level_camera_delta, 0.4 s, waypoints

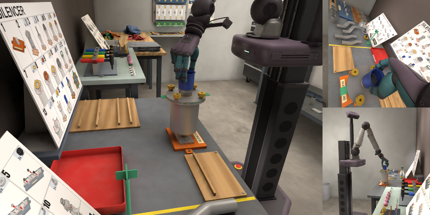R 90 227 736, 0 100 0, -56 0 -83, 43, tips 14 17 124, 25 75 125, 7 75 125, -10 43 56, -22 42 51. Base. Camera 469, 1 42 91, 100 -2 0

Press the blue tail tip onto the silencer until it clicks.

R501514501500500500485t505545484i496477494m499477492r500499500l500500499 B500500500
